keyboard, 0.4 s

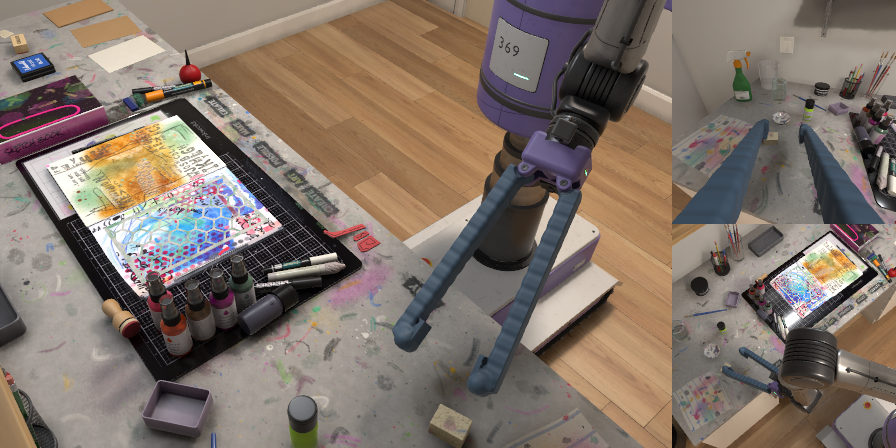R 139 657 433, -52 54 -67, -77 6 64, 80. Camera 1506, 0 70 71, 100 0 0

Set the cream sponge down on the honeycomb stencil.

> d20 f6 s27 i3 q5 j2
